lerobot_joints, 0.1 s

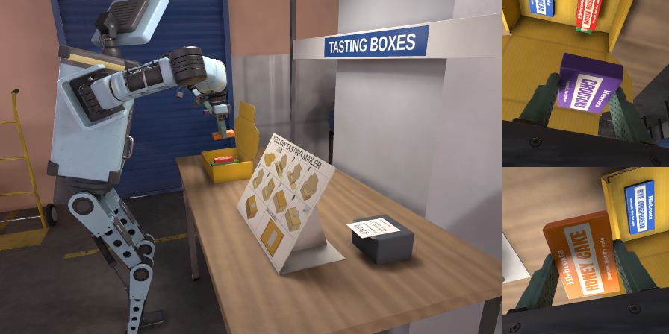R joints 124 34 -109 110 96 -75 74, 452 -135 1032, 9 0 -100, 0 100 0, 57. L joints 125 36 -100 127 75 -82 92, 443 120 1093, 48 -1 -88, 0 100 -1, 53. Torso joints 480. Base. Camera 226 -1459 1326, 24 92 -31, 97 -26 -4
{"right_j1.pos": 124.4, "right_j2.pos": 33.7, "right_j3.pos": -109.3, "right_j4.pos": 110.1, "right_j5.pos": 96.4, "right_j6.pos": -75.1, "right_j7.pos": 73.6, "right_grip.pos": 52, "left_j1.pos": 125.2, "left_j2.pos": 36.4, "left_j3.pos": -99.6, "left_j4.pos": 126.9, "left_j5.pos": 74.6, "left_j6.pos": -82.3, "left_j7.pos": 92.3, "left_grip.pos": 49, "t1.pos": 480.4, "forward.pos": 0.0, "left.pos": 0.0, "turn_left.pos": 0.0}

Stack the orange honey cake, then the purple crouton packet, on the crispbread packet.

{"right_j1.pos": 124.4, "right_j2.pos": 33.8, "right_j3.pos": -109.3, "right_j4.pos": 110.0, "right_j5.pos": 96.5, "right_j6.pos": -75.1, "right_j7.pos": 73.5, "right_grip.pos": 42, "left_j1.pos": 125.1, "left_j2.pos": 36.3, "left_j3.pos": -99.6, "left_j4.pos": 126.8, "left_j5.pos": 74.6, "left_j6.pos": -82.3, "left_j7.pos": 92.3, "left_grip.pos": 41, "t1.pos": 480.4, "forward.pos": -5.8, "left.pos": 16.0, "turn_left.pos": 1.0}
